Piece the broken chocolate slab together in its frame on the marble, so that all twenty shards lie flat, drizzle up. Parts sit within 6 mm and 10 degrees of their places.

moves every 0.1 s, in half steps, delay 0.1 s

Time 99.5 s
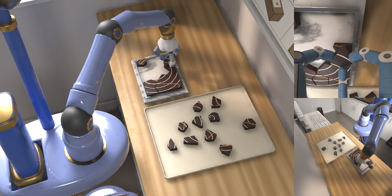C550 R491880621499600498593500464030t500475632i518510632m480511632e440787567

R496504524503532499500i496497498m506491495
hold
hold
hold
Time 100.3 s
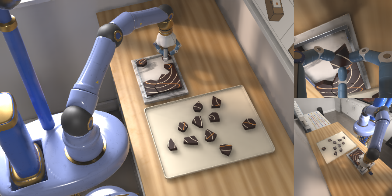C550 R490881628500600499579500439030t500474632i518510632m480511632e439793570

R503518497503504499500
R501520498
R501520498
R500518500
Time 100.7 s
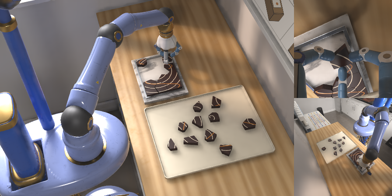C550 R490884627500600501578501437030t500474632i518510632m480511633e440793570

R503514499
R503506497
R505502498
R506500496
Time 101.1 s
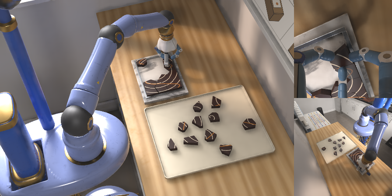C550 R491888627500600501578501437030t500474632i518510632m480511633e440795570

hold
Rt500506496i500498499
hold
hold
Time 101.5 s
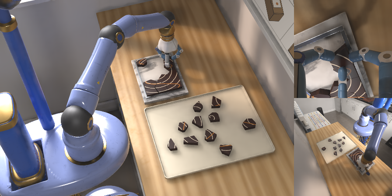C550 R491888627500600501578501437030t500475632i518510632m480511633e441795570

Rt500503499i499499500m502497498
R500498500t500500501i499500500m501500500
Rt500499500i500501500m499500500
R501498498t500498500i501502500m498501500
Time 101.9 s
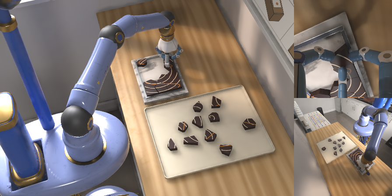C550 R491888627500600501578501437031t500475632i519509632m480511633e441795570

Rt500497500i503502500m497501500
Rt500493500i508505500m494504500
Rt500496500
hold
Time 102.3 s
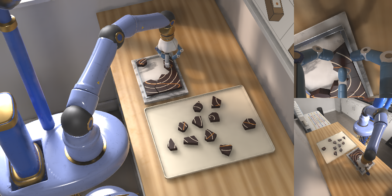C550 R491887627500600501578501437038t500471632i522512632m477512633e441795570

R500494500
R500482500
R503476491
R509476474500498500500
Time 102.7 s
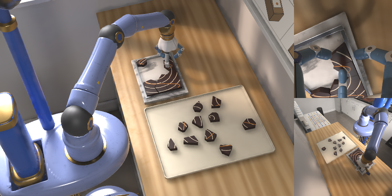C550 R491886627500600501578501437046t500469632i527515632m473515633e440794570

R520478441500494500500
R533482404500488500500
R541488381500486500500e511438462
R543494375497486501500
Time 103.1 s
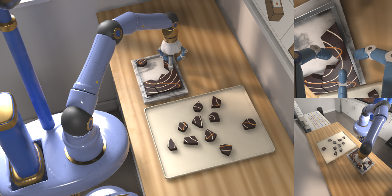C550 R496881614500600502581501441046t500469632i527515632m473515633e441783564

R541498376497484501500
R543498375498484499500
R544498373498486499500
R543500375497486501500
